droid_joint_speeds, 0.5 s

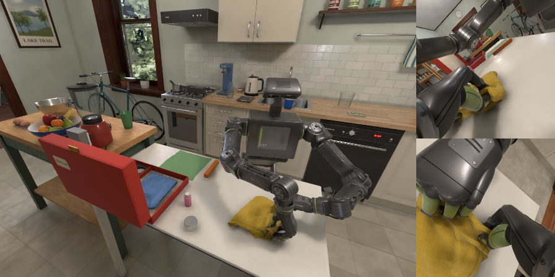R joints 81 4 -66 53 72 -95 -26, 562 -31 823, -16 -45 -88, 29 83 -48, 2, tips 16 34 125, 22 51 126, 4 50 126, -13 47 122, -27 49 109. L joints 61 30 -59 81 124 -74 -71, 448 11 828, -16 -47 -87, 29 82 -49, 3, tips 15 -35 124, 22 -52 126, 6 -52 126, -13 -46 121, -28 -49 109. Torso joints 273. Base. Camera 1088 -211 1469, -88 -14 -45, -17 99 1

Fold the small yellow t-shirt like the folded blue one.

[0.01, -0.01, 0.08, 0.05, 0.02, 0.07, 0.03, 1.00, 0.000, 0.000, 0.000, 0.000, 0.000, 0.000, 0.000, 0.000, 0.000, 0.000, 0.000, 0.000, 0.000, 0.000, 0.000, 0.13, 0.07, -0.02, 0.06, -0.08, -0.08, 0.12, 1.00, 0.000, 0.000, 0.000, 0.000, 0.000, 0.000, 0.000, 0.000, 0.000, 0.000, 0.000, 0.000, 0.000, 0.000, 0.000, 0.000, 0.000, 0.000, 0.000]
